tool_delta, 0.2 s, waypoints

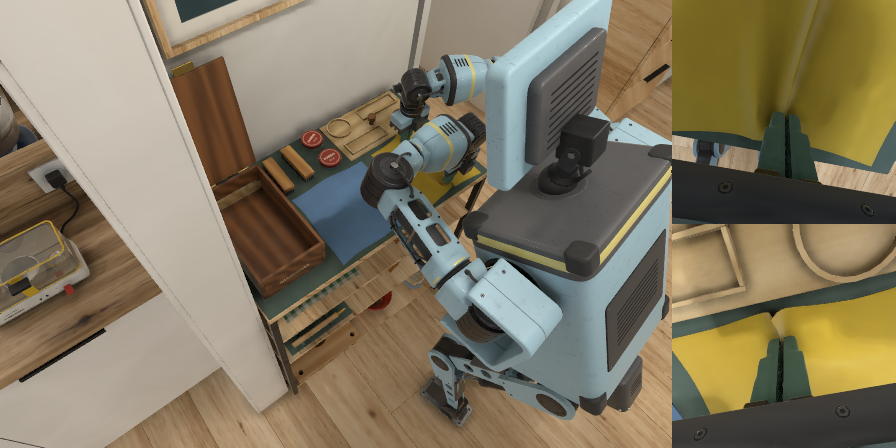R 213 1054 968, -1 100 1, 80 0 60, 2. L 325 1052 817, -6 100 8, 80 0 60, 2. Base. Camera 1918, 0 85 53, 100 0 0

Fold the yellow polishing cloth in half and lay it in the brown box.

R500500479500500500502 L502500479500500500502 B500500500
